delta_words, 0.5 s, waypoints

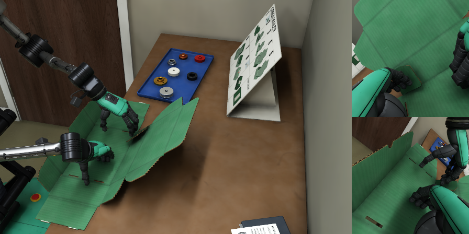R -253 860 795, 1 100 1, 25 -1 97, 82, tips 15 -4 124, 21 94 125, 3 93 124, -12 95 122, -28 96 107. L -192 831 943, -1 100 1, -98 -1 18, 79, tips 15 0 124, 22 -93 126, 4 -94 125, -12 -94 121, -28 -96 107. Base. Camera 1656, 0 64 77, 100 0 0

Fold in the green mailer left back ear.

R left 3 down 11 near 2 tipnear 1 tipleft 1 close 3t499503500i500500500m501501501r500500500l500501500 L left 15 up 17 away 1 tipaway 0 open 1t500500500i500498499m500500500r500500500l500500500 B500500500
